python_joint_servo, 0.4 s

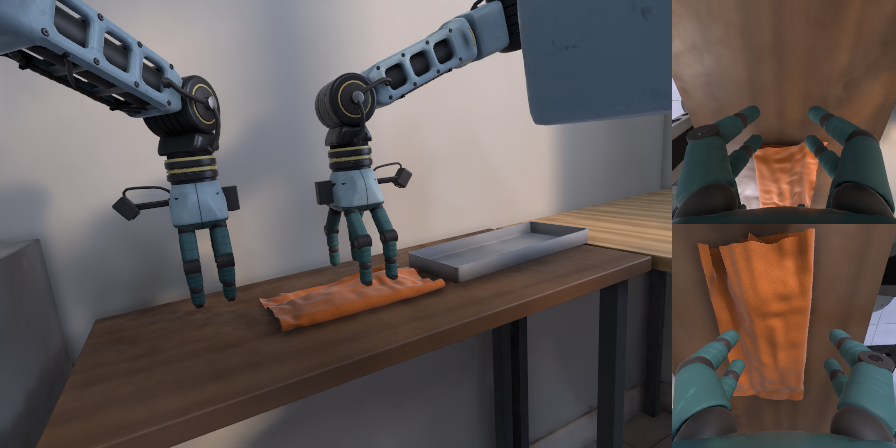R joints 96 5 -113 88 -83 68 89, 424 40 59, -1 0 -100, -99 16 1, 94, tips 19 -55 131, 19 55 131, -19 55 131, -19 -55 131. L joints 98 51 -115 101 -89 71 40, 476 237 67, 1 0 -100, 99 -16 1, 49, tips 19 33 131, 19 -33 131, -19 -33 131, -19 33 131. Torso joints 644. Base. Camera -17 326 216, 85 -49 -18, -51 -85 -11
right.servo_j([1.673, 0.094, -1.964, 1.534, -1.443, 1.191, 1.551])
right.gripper.move(0.094)
right.move_thumb(0.019, -0.055, 0.131)
right.move_index(0.019, 0.055, 0.131)
right.move_middle(-0.019, 0.055, 0.131)
right.move_ring(-0.019, -0.055, 0.131)
left.servo_j([1.711, 0.896, -2.001, 1.771, -1.554, 1.235, 0.697])
left.gripper.move(0.049)
left.move_thumb(0.019, 0.033, 0.131)
left.move_index(0.019, -0.033, 0.131)
left.move_middle(-0.019, -0.033, 0.131)
left.move_ring(-0.019, 0.033, 0.131)
torso.move(0.644)
base.move(0.000, 0.000, 0.000)

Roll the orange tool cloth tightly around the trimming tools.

right.servo_j([1.660, 0.089, -1.978, 1.527, -1.461, 1.173, 1.555])
right.gripper.move(0.091)
right.move_index(0.019, 0.054, 0.131)
right.move_middle(-0.019, 0.054, 0.131)
right.move_ring(-0.019, -0.054, 0.131)
left.servo_j([1.720, 0.861, -2.011, 1.742, -1.533, 1.228, 0.605])
left.gripper.move(0.062)
left.move_thumb(0.019, 0.041, 0.131)
left.move_index(0.019, -0.041, 0.131)
left.move_middle(-0.019, -0.041, 0.131)
left.move_ring(-0.019, 0.042, 0.131)
base.move(0.000, 0.000, -0.001)
